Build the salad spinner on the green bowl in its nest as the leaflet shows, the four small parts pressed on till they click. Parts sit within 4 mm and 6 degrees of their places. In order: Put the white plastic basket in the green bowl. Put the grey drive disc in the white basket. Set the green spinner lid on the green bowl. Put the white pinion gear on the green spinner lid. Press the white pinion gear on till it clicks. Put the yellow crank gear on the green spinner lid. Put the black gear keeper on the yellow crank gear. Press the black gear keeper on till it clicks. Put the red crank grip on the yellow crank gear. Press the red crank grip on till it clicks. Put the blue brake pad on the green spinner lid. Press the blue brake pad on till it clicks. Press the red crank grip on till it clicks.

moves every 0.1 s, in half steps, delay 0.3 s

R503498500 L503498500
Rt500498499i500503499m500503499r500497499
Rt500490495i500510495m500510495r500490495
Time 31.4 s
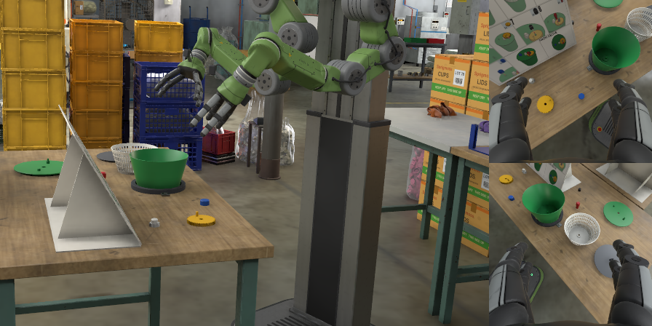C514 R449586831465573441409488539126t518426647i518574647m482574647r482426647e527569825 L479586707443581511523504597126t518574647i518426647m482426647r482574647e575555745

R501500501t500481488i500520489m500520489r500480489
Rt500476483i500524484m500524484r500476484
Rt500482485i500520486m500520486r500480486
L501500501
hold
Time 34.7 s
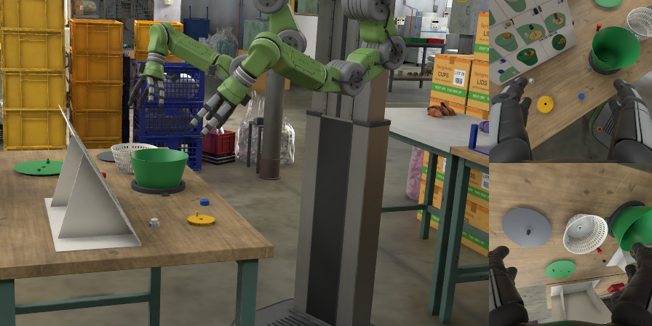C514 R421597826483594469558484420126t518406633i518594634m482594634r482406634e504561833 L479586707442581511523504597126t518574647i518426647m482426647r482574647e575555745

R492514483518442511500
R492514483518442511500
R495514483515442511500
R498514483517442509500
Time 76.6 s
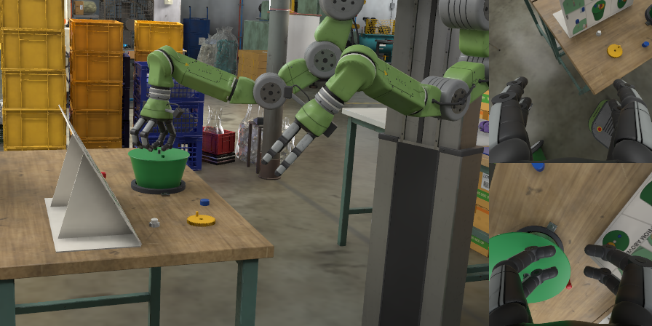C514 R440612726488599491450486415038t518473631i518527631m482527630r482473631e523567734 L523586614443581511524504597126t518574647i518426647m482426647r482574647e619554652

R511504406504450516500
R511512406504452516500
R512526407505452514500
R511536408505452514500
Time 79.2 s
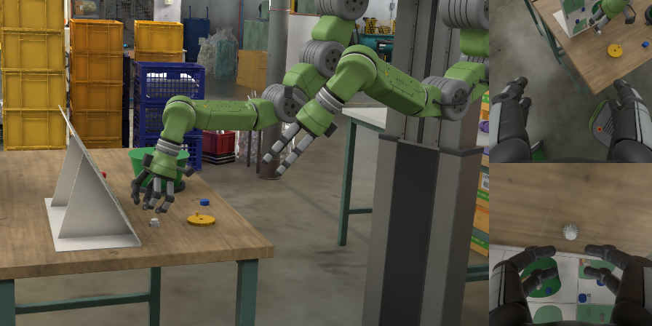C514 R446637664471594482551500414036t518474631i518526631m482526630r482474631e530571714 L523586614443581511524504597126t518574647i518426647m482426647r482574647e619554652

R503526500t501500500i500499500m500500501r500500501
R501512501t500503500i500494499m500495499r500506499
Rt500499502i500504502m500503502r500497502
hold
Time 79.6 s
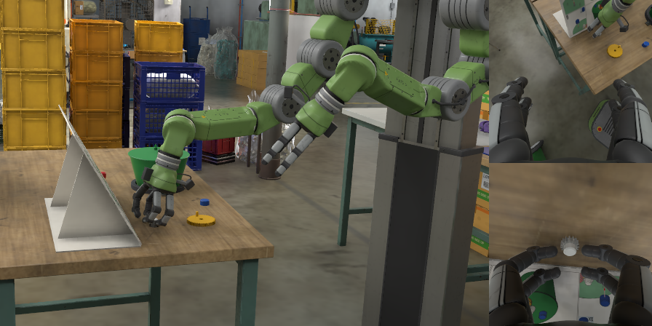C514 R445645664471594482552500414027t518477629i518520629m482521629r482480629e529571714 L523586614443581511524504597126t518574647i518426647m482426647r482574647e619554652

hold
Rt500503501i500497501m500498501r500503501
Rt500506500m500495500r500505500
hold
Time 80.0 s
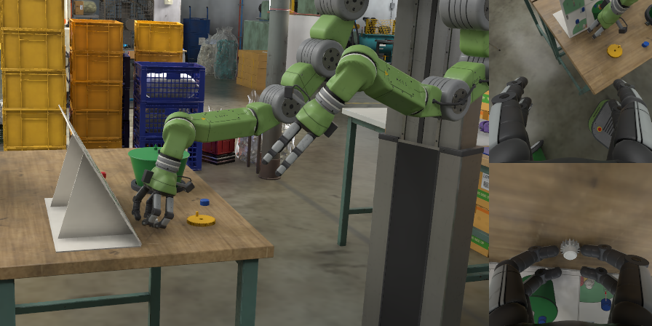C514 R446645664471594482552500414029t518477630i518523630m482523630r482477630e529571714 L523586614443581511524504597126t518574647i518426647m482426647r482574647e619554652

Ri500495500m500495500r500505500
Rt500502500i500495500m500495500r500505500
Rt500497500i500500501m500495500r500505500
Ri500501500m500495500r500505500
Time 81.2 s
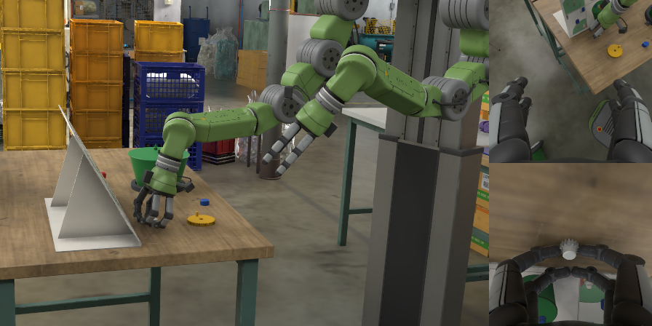C514 R446645664471594482552500414022t518480630i518518630m482507631r482493631e529571714 L523586614443581511524504597126t518574647i518426647m482426647r482574647e619554652

Rt500508497i500489495m500490494r500510494
Rt500508497
R500496500
R501490501i500489495
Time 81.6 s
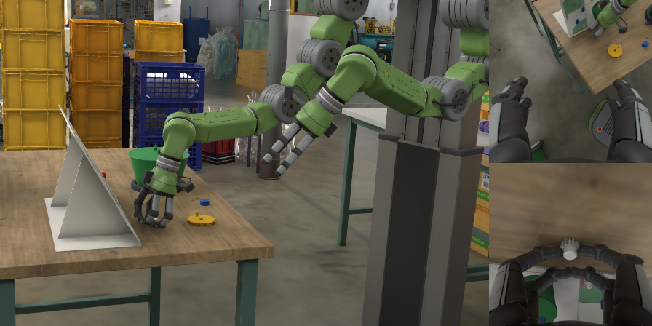C514 R446645664471594482552500414017t518484630i518517630m482506630r482494630e529571714 L523586614443581511524504597126t518574647i518426647m482426647r482574647e619554652

R500470508500502500500t500506497i500490496m500492495r500508495
R499450520500504500500t500504499i500494498m500495498r500505498
R495428539500510500500t500503499
R496418561501516499500t500504498i500493497m500494497r500506497
R493412572500520497500t500505497i500492496m500493496r500507496
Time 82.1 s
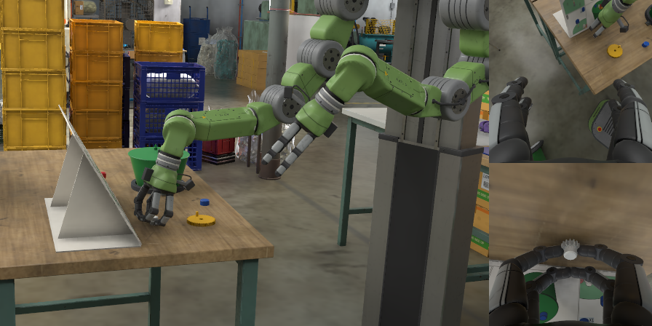C514 R445641665471594483551500414017t518484630i518517630m482506630r482494630e530572715 L523586613443581511524504597126t518574647i518426647m482426647r482574647e619554652

R491412576500522497500t500506496i500491496m500492495r500508495
R491416582501524499500t500507497i500490496m500491495r500509495
R489426589503526497500t500507496i500489495m500490494r500510494
R489444597503526497500
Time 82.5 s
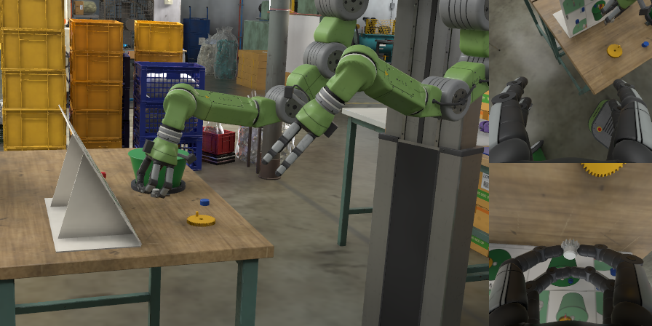C514 R444623678470594486540499408017t518484631i518517630m482506630r482494630e533572720 L523586614443581511524504597126t518574647i518426647m482426647r482574647e619554652

R488462606501526499500
R489482613501526499500
R488494614501526499500
R488500617501528501500
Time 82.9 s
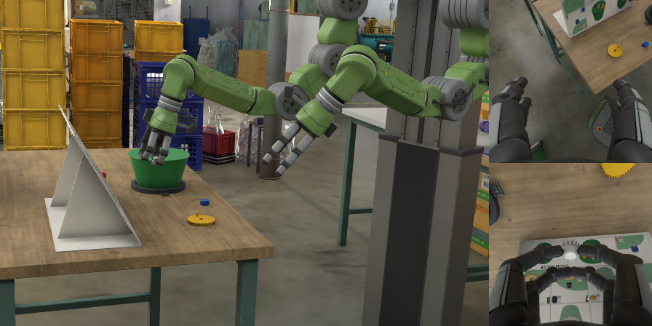C514 R442609698468595492523499403017t518484630i518517630m482506630r482495630e533571726 L523586614443581511524504597126t518574647i518426647m482426647r482574647e619554652

R489502616501526501500t500506497i500490496m500491495r500509495
R489506616501524501500t500507496i500489495m500490494r500510494
R488506611501522501500t500506497i500490496m500491495r500509495
R491508600501518501500t500507496i500489495m500490494r500510494
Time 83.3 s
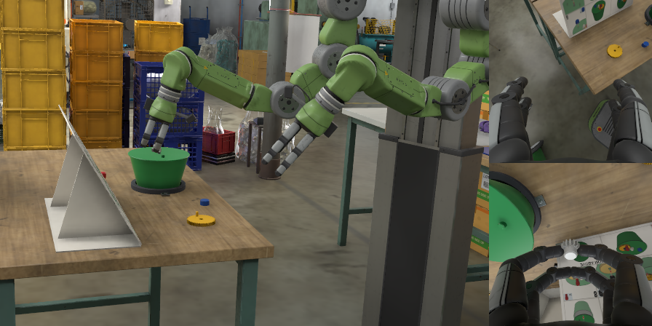C514 R439609723467595498503499400017t518484630i518517630m482506630r482495630e533571733 L523586614443581511524504597126t518574647i518426647m482426647r482574647e619554652

R493508587501514501500t501506497i500490496m500492495r500508495
R496506566501510501500i500489495m500491495r500509495
R497504547501508501500i500490496m500492495r500508495
R500500524t500505497i500491496m500493496r500507496
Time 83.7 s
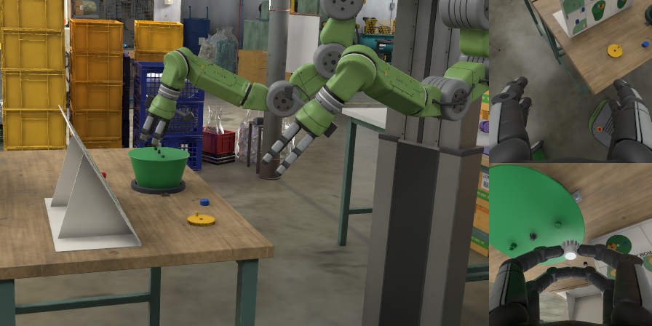C514 R436611746467594503488499401017t518484630i518517630m482506630r482495630e531571739 L523586614443581511524504597126t518574647i518426647m482426647r482574647e619554652

Rt499503499i500495498m500496498r500504498
hold
R501498499
hold
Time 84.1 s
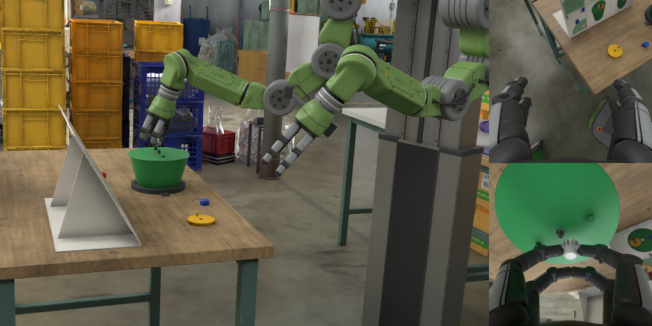C514 R435612755467594504484499401017t519484630i518517630m482506630r482495630e530571741 L523586614443581511524504597126t518574647i518426647m482426647r482574647e619554652

R507502507503500500500
R511508515
R511508515
R509508510
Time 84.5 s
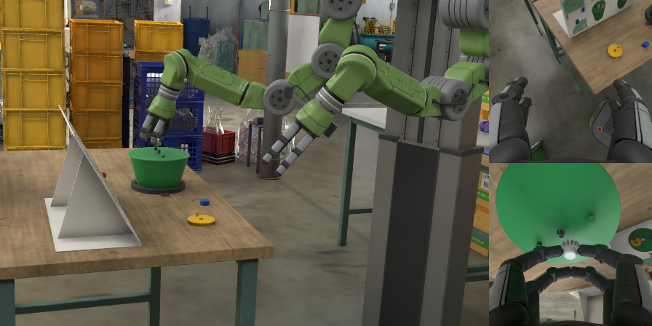C514 R435612755467594505484499401018t518483631i518517630m482506630r482494630e531571741 L523586614443581511524504597126t518574647i518426647m482426647r482574647e619554652

R508508506
R504508502
R503508500
R503508500
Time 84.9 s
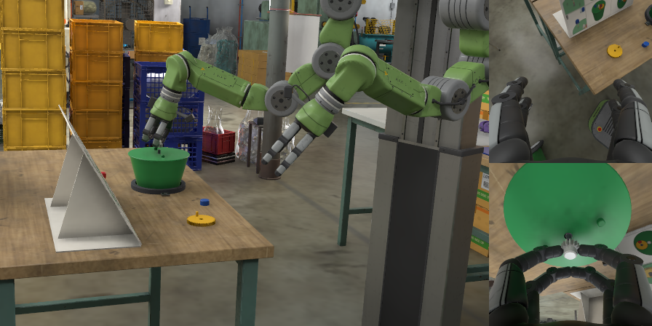C514 R437614758467594506484500401018t518483631i518517630m482506630r482494630e532572742 L523586614443581511524504597126t518574647i518426647m482426647r482574647e619554652

R503510500
R503510500
R503506500
R503502500
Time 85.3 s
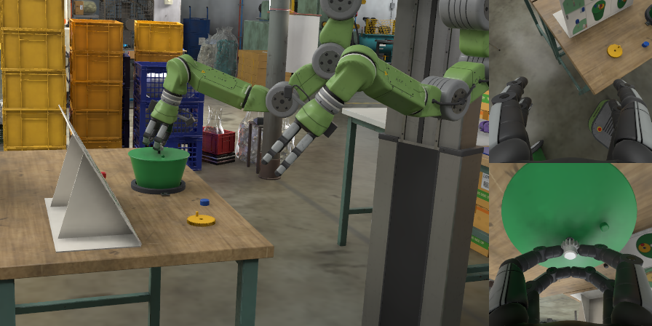C514 R437616758467594506484500401018t518483631i518517630m482506630r482494630e532572742 L523586614443581511524504597126t518574647i518426647m482426647r482574647e619554652

hold
hold
hold
hold
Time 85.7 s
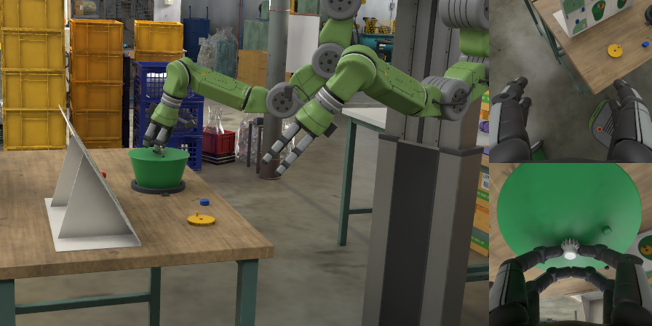C514 R437618758467594506484500401018t518483631i518517630m482506630r482494630e533573742 L523586614443581511524504597126t518574647i518426647m482426647r482574647e619554652

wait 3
Rt500502499i500497499m500498499r500502499
Rt500499500i500499500m500499500r500501500
Ri500501500m500501500r500499500
Rt500498500i500502500m500502500r500498500
Rt500498500i500503500m500502500r500498500
Rt500497500i500503500m500503500r500497500
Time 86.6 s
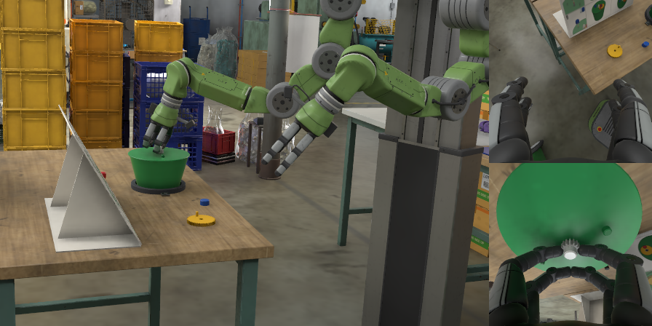C514 R437618758467594506484500401019t518482631i518518631m482507631r482494631e533573742 L523586614443581511524504597126t518574647i518426647m482426647r482574647e619554652

Rt500493500i500508500m500513500r500487500
Rt500495500m500514500r500485500
Rt500498500i500504500
Ri500499500
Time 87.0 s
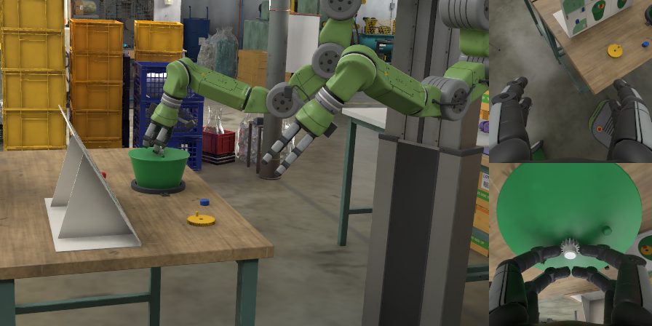C514 R437618758467594506484500401027t518479631i518522631m482511631r482490631e533573742 L523586614443581511524504597126t518574647i518426647m482426647r482574647e619554652

Ri500497500
hold
R503492497
R503480497
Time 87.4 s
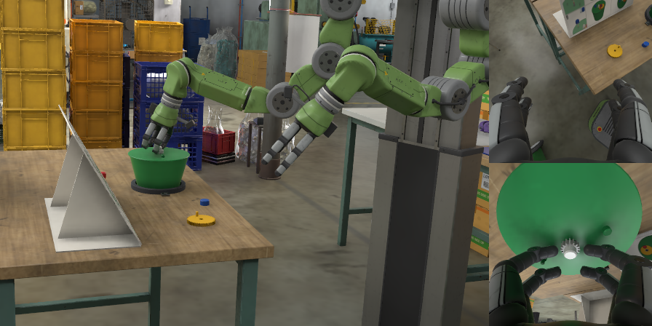C514 R437618758467594506484500401032t518476631i518525631m482523631r482477631e533573742 L523586614443581511524504597126t518574647i518426647m482426647r482574647e619554652

R504474499
R504474499
R501482499
R501490499
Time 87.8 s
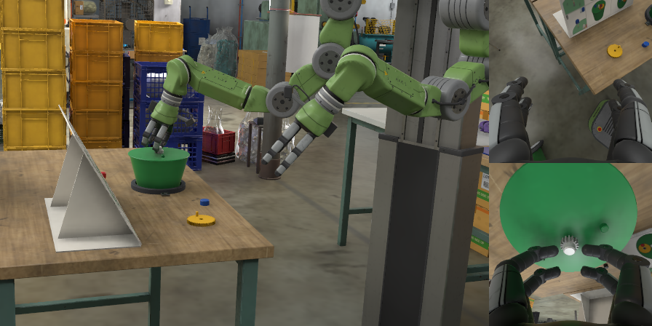C514 R437615758467594506484500401031t518477631i518523631m482523631r482477631e533572742 L523586614443581511524504597126t518574647i518426647m482426647r482574647e619554652

hold
hold
Rt500503500i500497500m500497500r500503500
Rt500506500i500495500m500495500r500505500
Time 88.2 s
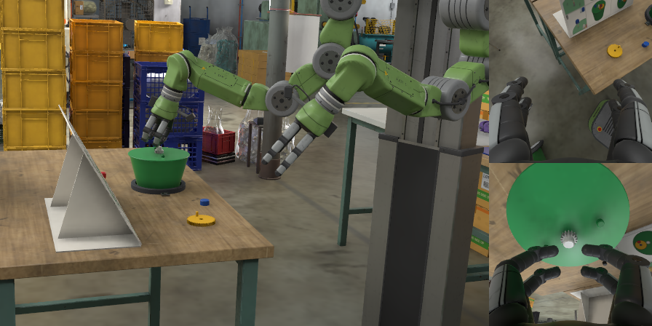C514 R437613757467594506484500401031t518477631i518523631m482523631r482477631e532572742 L523586614443581511524504597126t518574647i518426647m482426647r482574647e619554652

Ri500495500m500495500r500505500
Ri500495500m500495500r500505500
Rt501502500i500495500m500495500r500505500
Rt501502500i500495500m500495500r500505500
Rt500503500i500495500m500495500r500505500
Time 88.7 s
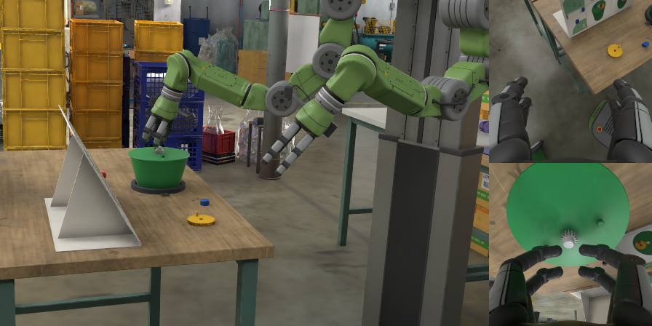C514 R437613757467594506484500401020t518482631i518518631m482518631r482482631e532572742 L523586614443581511524504597126t518574647i518426647m482426647r482574647e619554652

Rt500504500i500495500m500495500r500505500
Rt500504500i500495500m500495500r500505500
Rt500504500i500495500m500495500r500505500
Rt500504500i500494500m500495500r500505500
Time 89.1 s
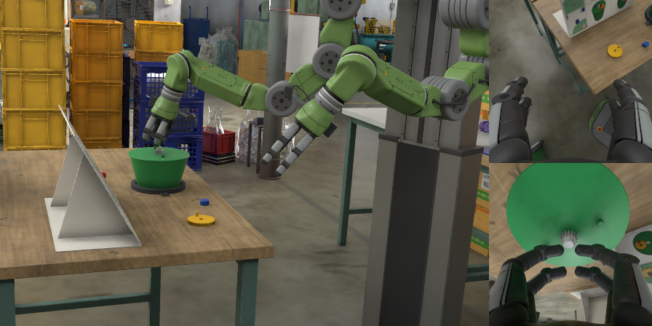C514 R437613757467594506484500401012t518485631i518513631m482512631r482487631e532572742 L523586614443581511524504597126t518574647i518426647m482426647r482574647e619554652

Rt500505500i500494500m500495500r500505500
Rt500505500m500496500r500504500
Rt500505499
Rt500501498i500497498m500496498r500504498
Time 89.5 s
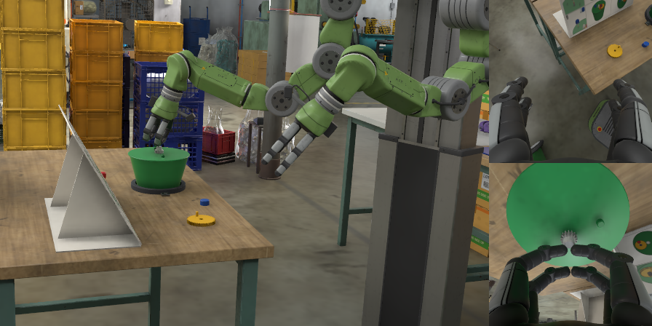C514 R437613757467594506484500401000t519490631i518507631m482507631r482493631e532572742 L523586614443581511524504597126t518574647i518426647m482426647r482574647e619554652

R503502500t500502498i500495497m500495497r500506497
R501508501t500502498m500494497
R501510501
R503512500t500504498i500493496m500492495r500508495
R503516500t500509495i500486491m500485490r500515490
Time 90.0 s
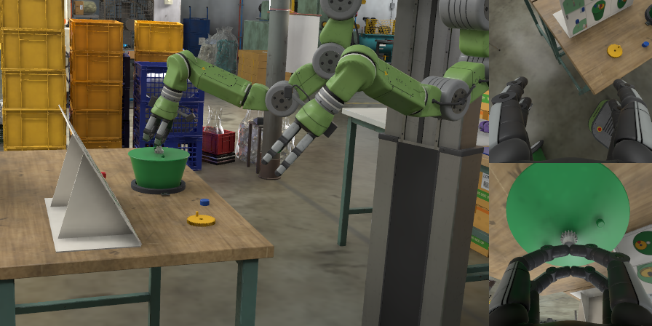C514 R437613757467594506484500401000t519492631i518505631m482506631r482494632e532572742 L523586614443581511524504597126t518574647i518426647m482426647r482574647e619554652

R500520500t500513492i500480486m500479484r500521484
R500522500
R501522501
Ri500481488
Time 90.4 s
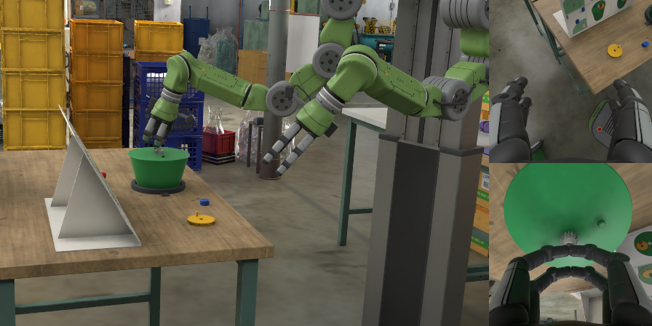C514 R437614757466594506484500401000t519493629i518504629m482506631r482494631e532572742 L524586614442581511524504597126t518574647i518426647m482426647r482574647e619554652

hold
hold
R504498496t500509494i500484490m500483487r500517487 L503482486497498497500
R509478486500502500500t500499499i500498497m500496495r500504495 L507462466495498494500e484492482
R523472454497510500500t500488502i500514501m500512499r500488499 L512444448492496488500e469490469
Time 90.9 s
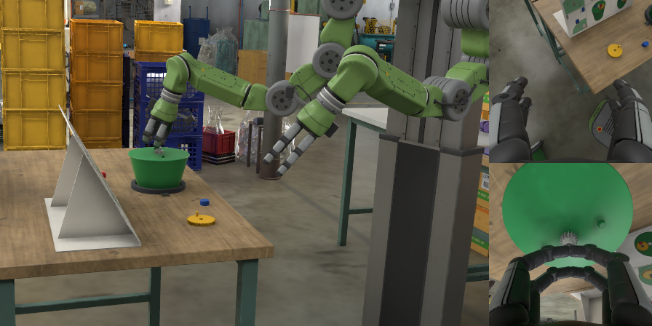C514 R437614757467594506484500401000t519494628i518504628m482505630r482495631e531572742 L524586613442581511524504597126t518574647i518426647m482426647r482574647e619554652

R543480423493520495500t500484502i500519502m500518501r500482501 L520432436489492485500e459480459
R554492407490526493500r500484501 L526424425485490481500e457468456
R555504403488532490500e515502484 L526424422484490479500e455458454
R552516406486536488500r500496500e518504475 L523424422481490479500e473474473
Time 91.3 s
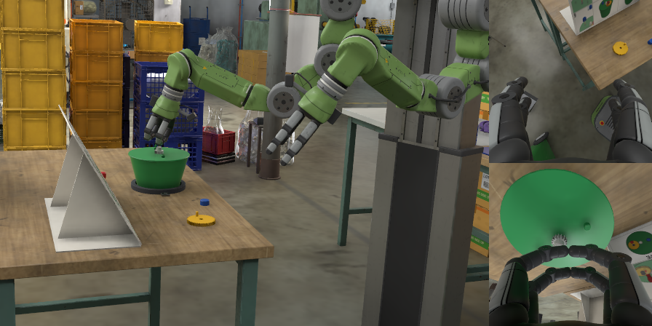C514 R441611748469595506476498403012t519484630i518512629m482512629r482487629e535573739 L526576603448586504521508597126t518574647i518426647m482426647r482574647e613552646

R549526412488538487500i500502500 L522430423481490479500
R548532413489540485500 L520436419483490478500
R546534414489540485500 L523448416484490479500
R546536414489540485500 L525470418485492484500e477464464
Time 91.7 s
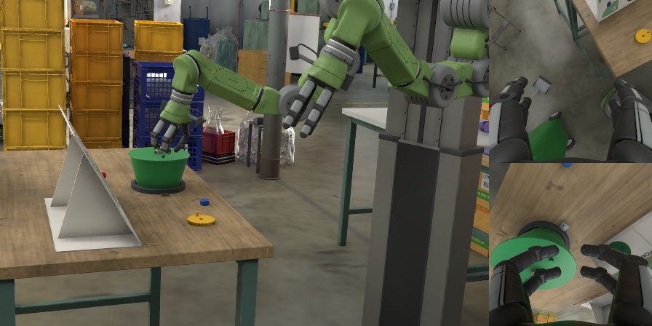C514 R453614728478597505452493413029t519477631i518522631m482522631r482477630e540574733 L531560585462592490516518597126t518574647i518426647m482426647r482574647e604542636

R548536413489538485500 L524490426488494490500e487476471
R549538414492538486500e498506489 L520500441490496493500e491492476
R547540419493536487500 L516500458493496495500
R543540425496530490500 L508502479496498498500
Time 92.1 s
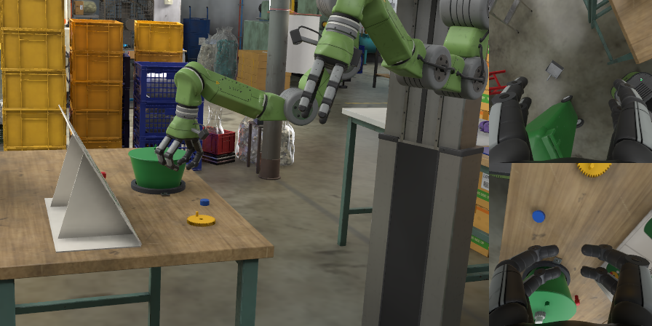C514 R462622709490599503427494431030t519477631i518523631m482523631r482477630e542576729 L536553567474594479513525596126t518574647i518426647m482426647r482574647e599533628

R534534436496522493500
R528528450496516493500
R520518465496510496500
R512508484499506499500
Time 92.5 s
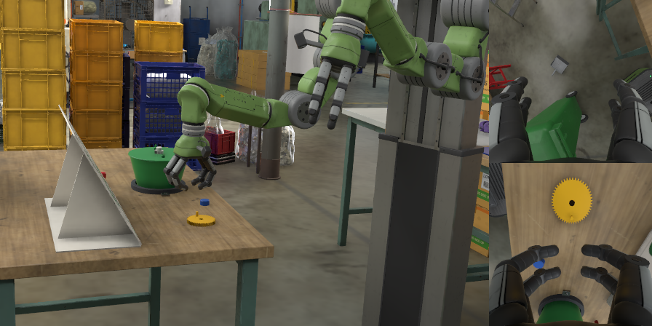C514 R472631692498600502413499450030t519477631i518523631m482523631r482477630e542577724 L538554561477594476512528595126t518574647i518426647m482426647r482574647e598533625

hold
R501498501
hold
hold
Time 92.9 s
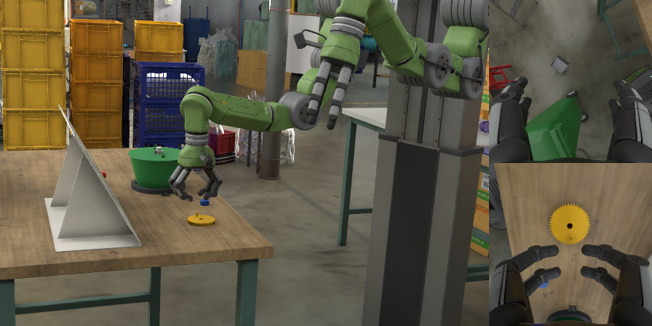C514 R474633687500600501411501455030t519477631i518523631m482523631r482477630e542577723 L538553561477594475512528595126t518574647i518426647m482426647r482574647e598533626

hold
R501500501 L504498502
R500500503
hold
L503498503
hold
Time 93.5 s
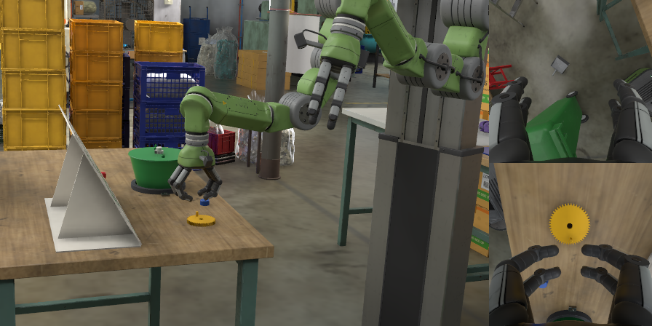C514 R474634688500600501411501455030t519477631i518523631m482523631r482477630e542577723 L538553561477594475512528595126t518574647i518426647m482426647r482574647e598533626

hold
R500514500499496501500t500506500i500495500m500495500r500505501
R500528500497492500500r500505501
R500538500497492500500i500495500m500495500r500505500
R500538500t500501499i500497499m500497499r500503499
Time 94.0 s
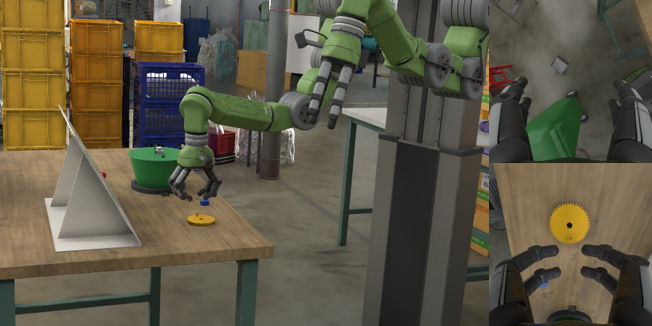C514 R474635687500600501411500454028t519478631i518522631m482522631r482478631e542577723 L538553562477594475512528595126t518574647i518426647m482426647r482574647e598533626

R501532501t500504497i500491496m500491496r500509495
R501522501t500499500i500499500m500499500r500501500
R504512502t500503498i500492497m500492497r500508497
R503504500t500499501i500503502m500503502r500497502
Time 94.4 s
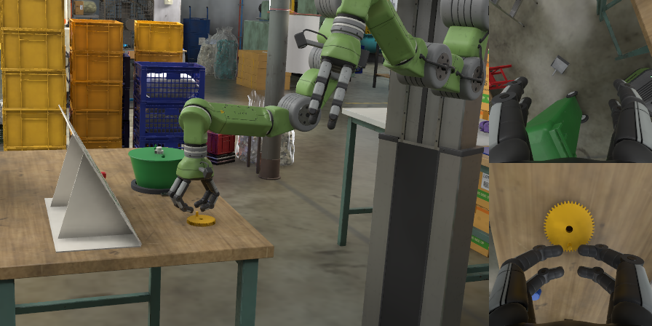C514 R473643687500600500413500451017t519483630i518516630m482516630r482484630e542578723 L538553562477594475512528595126t518574647i518426647m482426647r482574647e598533626

R501500501t500500501
R501498501
Rt500502501i500498501m500498501r500502501
Rt500505500i500495500m500495500r500504500
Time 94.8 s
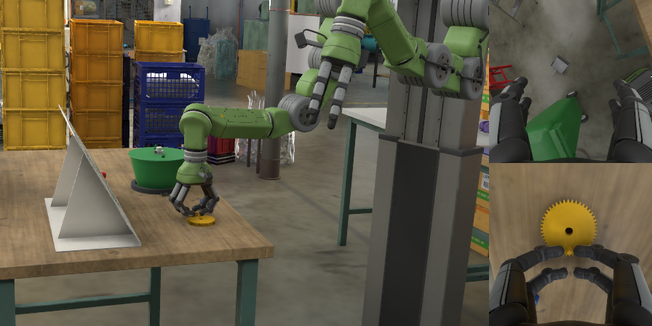C514 R473645687500600499413500451014t519484630i518514630m482514630r482486630e542578723 L538553562477594475512528595126t518574647i518426647m482426647r482574647e598533626

R503498503501500501500t500505500r500505500
Rt500505500i500495500m500495500r500505500
Ri500495500m500495500r500505500
Rt500503500i500495500m500495500r500505500
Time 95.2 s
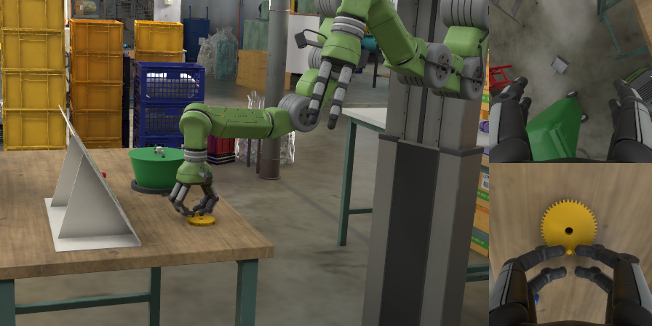C514 R473645688500600500413500451008t519488630i518512630m482512631r482488630e542578723 L538553562477594475512528595126t518574647i518426647m482426647r482574647e598533626

Rt500498500i500501500m500495500r500505500
Rt500501499i500497498m500498499r500501499
Rt500504497i500493495m500495496r500505496
Rt500508495i500488493m500490493r500509493
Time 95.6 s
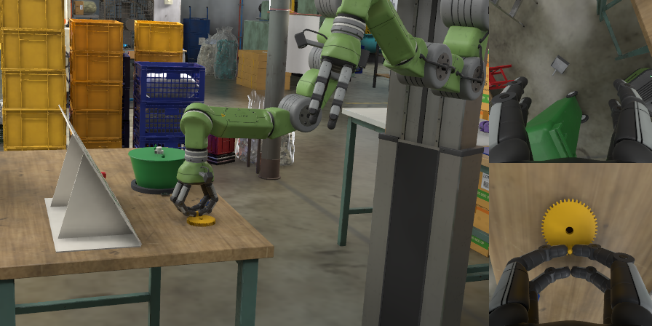C514 R474644688500600500413500451005t519489631i518510631m482507631r482493631e543578723 L538553562477594475512528595126t518574647i518426647m482426647r482574647e598533626

Rt500508495i500488493m500490493r500511493
Rt500508496i500488494m500490494
hold
R501496501
R501490501500498500500i500488493
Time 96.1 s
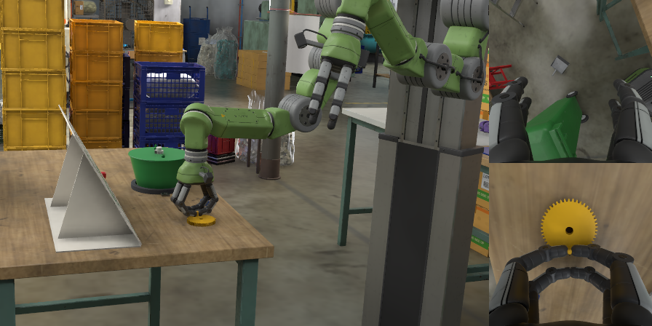C514 R474645688500600500413500451002t519490630i518508630m482506629r482494629e543578723 L538553562477594475512528595126t518574647i518426647m482426647r482574647e598533626

R503474497500490500500
R505458490500480500500
R511448479499464501500
R514446471500450500500
